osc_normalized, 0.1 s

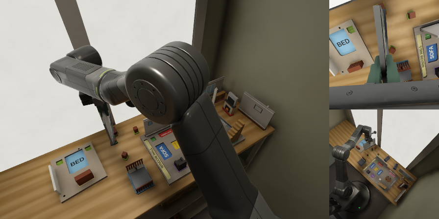R 660 156 241, 0 0 -100, -27 -96 0, 8. Base. Camera 123 221 731, 60 -38 -70, -55 -84 -2

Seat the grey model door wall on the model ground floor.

[0.036, -0.145, -0.016, 0.001, 0.002, -0.182, 1.00, 0.000, 0.000, 0.000]
